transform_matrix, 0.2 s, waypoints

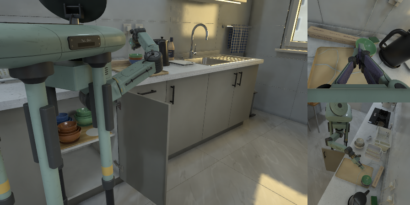R 957 226 1002, 67 61 -43, 74 -61 30, 0. Base. Camera -461 -596 1150, 86 39 -34, 42 -91 2
matrix: 0.081 0.739 0.669 0.957 0.516 -0.606 0.606 0.226 0.853 0.296 -0.430 1.002; gripper: 0.000
base: 0.000 0.000 0.000

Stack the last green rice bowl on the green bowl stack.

matrix: 0.083 0.738 0.669 0.971 0.519 -0.605 0.603 0.239 0.851 0.297 -0.434 0.998; gripper: 0.030
